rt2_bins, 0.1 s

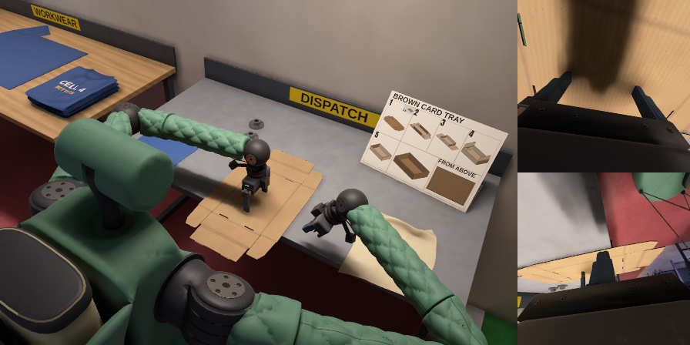R 565 -206 69, -2 57 -82, -100 -3 0, 0. L 630 30 15, 0 0 -100, 100 3 0, 110. Base. Camera -257 -545 1054, 64 41 -65, 55 -83 2

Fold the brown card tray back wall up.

0 128 128 128 128 128 128 255 132 125 128 128 128 128 0 124 131 128
